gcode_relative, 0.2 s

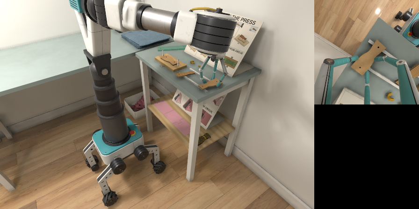R 452 -362 821, 0 0 -100, -4 100 0, 55, tips 0 -37 199, 27 18 198, -27 18 199. Base. Camera -245 -922 1382, 41 65 -63, 82 -57 -5

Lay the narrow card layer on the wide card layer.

G91 G1 X-1.0 Y3.8 Z27.7 A0.1 B0.1 C3.5 S38.3
M100 (thumb) 0.0 2.5 -0.5
M100 (index) 1.5 -2.6 0.3
M100 (middle) -1.3 -0.5 0.2
